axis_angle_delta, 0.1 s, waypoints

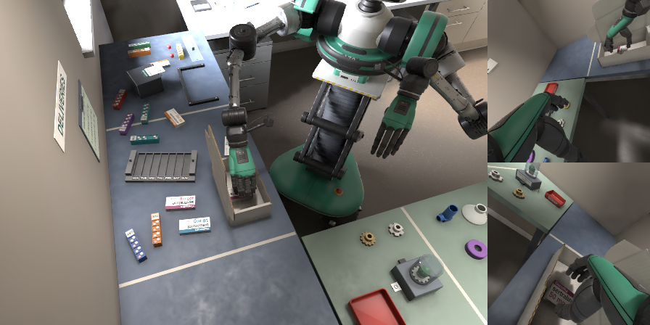R 676 -108 69, 0 0 -100, 72 69 0, 57, tips 15 10 124, 21 82 125, 4 82 125, -13 82 122, -28 81 110. L 422 206 213, 0 0 -100, -100 0 0, 96, tips 15 12 123, 21 -106 124, 4 -106 125, -12 -107 122, -28 -104 102. Base. Camera 1208 183 922, -55 -31 -78, -50 86 1

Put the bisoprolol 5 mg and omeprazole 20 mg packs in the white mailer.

right position: -0.4 0.8 6.2; rotation: 0.91 0.37 -0.18 0.5; gripper: 8.6; thumb: 0.0 -1.5 0.0; index: 0.0 1.5 0.0; middle: 0.0 1.5 0.0; ring: 0.0 1.6 0.0; little: 0.1 1.5 -0.3
left position: 0.0 0.0 0.0
base: 0.0 0.0 0.0
